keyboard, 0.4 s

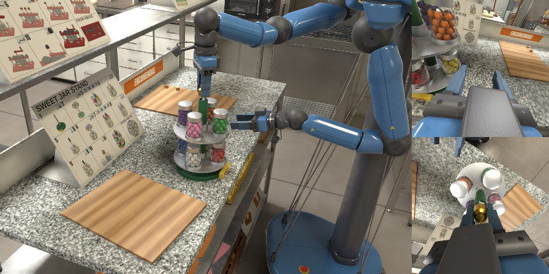R 13 476 1134, 0 100 0, 29 0 -96, 31. L 146 645 1255, -90 26 36, 37 0 93, 61. Base. Camera 1623, 2 50 87, 100 -4 0

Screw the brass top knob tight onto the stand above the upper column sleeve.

R> d1 f11 x31
